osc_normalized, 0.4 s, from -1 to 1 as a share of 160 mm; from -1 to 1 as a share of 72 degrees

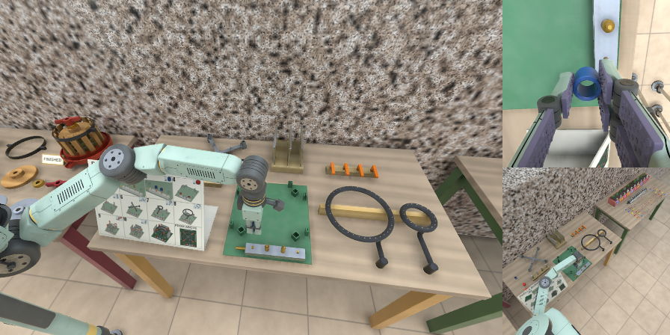R 427 -622 136, 0 0 -100, -100 3 0, 23. Base. Camera 62 -684 785, 68 12 -72, 14 -99 -3

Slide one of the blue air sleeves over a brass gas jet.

[0.000, 0.000, 0.000, 0.000, 0.000, 0.000, 1.00, -0.154, -0.371, -0.002]
